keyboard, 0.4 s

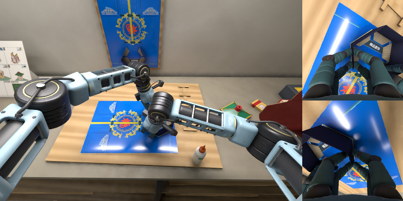R 0 526 320, -13 96 23, -56 12 -82, 0, tips 19 -8 131, 19 5 131, -19 7 131, -19 -6 131. L 2 524 434, 23 97 -3, 45 -13 -88, 0, tips 19 6 131, 19 -7 131, -19 -6 131, -19 8 131. Base. Head 0 47. Camera 580, 0 73 68, 100 0 0

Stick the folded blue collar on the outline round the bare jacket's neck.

R> f6 j1 index 0 1 0 middle 0 1 0 ring 0 -1 0 L> d1 f6 j1
